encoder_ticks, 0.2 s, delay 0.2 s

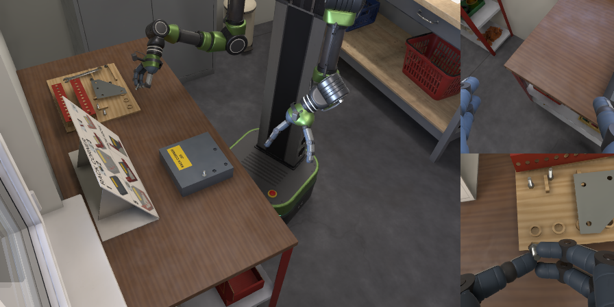R joints 31 -6 120 46 -85 81, 512 -365 91, 53 -19 -83, -41 -91 -6, 0, tips 0 -9 129, 12 8 131, -12 4 130. L joints 28 3 134 48 -108 80, 511 337 214, 62 16 -77, 12 -99 -11, 126, tips 0 75 145, 12 -74 147, -12 -74 147. Torso joints 619. Base. Camera 1387 736 1229, -54 -39 -74, -62 78 4
2395,1983,3415,2576,1075,2969,0,0,-9,129,12,8,131,-12,4,130,2367,2083,3572,2599,820,2962,126,0,75,145,12,-74,147,-12,-74,147,619,0,0,2048

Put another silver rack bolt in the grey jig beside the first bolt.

2217,1982,3408,2586,1097,2964,0,0,-7,128,12,4,128,-12,4,130,2368,2083,3571,2600,820,2961,126,0,75,145,12,-74,147,-12,-74,147,619,0,0,2048
